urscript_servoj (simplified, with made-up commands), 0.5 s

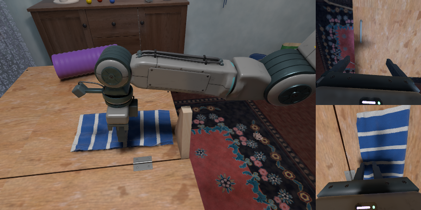R joints 30 12 68 10 -94 -4, 666 -358 890, 7 -1 -100, 0 -100 1, 23. L joints 48 0 68 0 -115 0, 725 240 1069, 0 0 -100, 0 -100 0, 110. Torso joints 898. Camera 588 -12 1276, -5 -76 -64, -100 8 -2
right: servoj([0.5282, 0.2061, 1.1816, 0.1762, -1.6401, -0.0759])
right: rq_move(201)
left: servoj([0.8335, -0.0001, 1.1834, -0.0010, -2.0131, -0.0002])
left: rq_move(0)
set_torso([0.898])

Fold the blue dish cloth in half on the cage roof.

right: servoj([0.5332, 0.1856, 1.4526, 0.1719, -1.8808, -0.0206])
right: rq_move(125)
